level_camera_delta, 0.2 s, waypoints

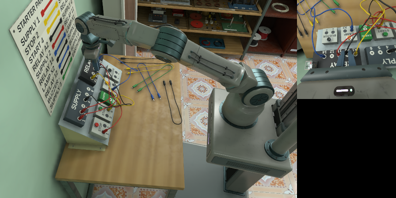R -194 717 772, 5 100 0, -6 1 -100, 10. Base. Camera 1692, 4 77 64, 100 -6 0

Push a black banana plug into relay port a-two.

R499501497500500500490 B500500500
